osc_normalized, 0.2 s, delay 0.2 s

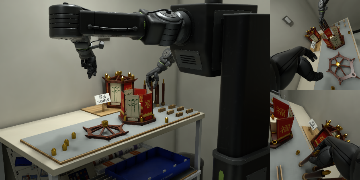R 647 -207 137, -10 10 -99, 71 71 0, 3, tips 13 28 104, 13 50 105, 5 37 54, -8 33 49, -17 32 47. L 450 275 285, 0 0 -100, -76 65 0, 43, tips 12 -11 104, 20 -67 105, 6 -67 105, -8 -34 55, -18 -33 50. Base. Camera -704 883 507, 79 -57 -22, -58 -81 0

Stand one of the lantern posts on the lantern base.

[0.003, -0.001, 0.149, 0.000, 0.001, 0.014, 1.00, 0.000, 0.000, 0.000, 0.000, 0.000, 0.000, 0.000, 0.000, 0.000, 0.000, 0.000, 0.000, 0.000, 0.000, 0.000, 0.000, 0.000, 0.000, 0.000, 0.000, 0.000, -0.07, 0.000, 0.000, 0.000, 0.000, 0.000, 0.000, 0.000, 0.000, 0.000, 0.000, 0.000, 0.000, 0.000, 0.000, 0.000, 0.000, 0.000, 0.000]
